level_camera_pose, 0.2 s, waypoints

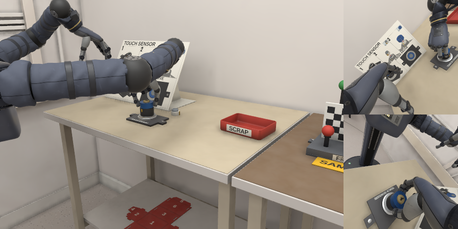R -101 293 1073, -1 100 0, -98 -1 20, 46, tips 14 16 124, 24 77 126, 6 77 126, -10 43 56, -22 42 51. L -307 147 1199, 0 100 0, -82 0 -57, 96, tips 15 12 123, 21 -106 124, 4 -106 125, -13 -107 122, -28 -104 102. Base. Camera 1209, -1 30 95, 100 3 0
R475573518499600500402499520046t500500500i500500500m500500500r500500500l500500500 L423537550500600500418500443096t500500500i500500500m500500500r500500500l500500500 B500500500

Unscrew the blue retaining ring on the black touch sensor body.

R475573518499600500403499523052t500498500i500502500m500503500l501499501
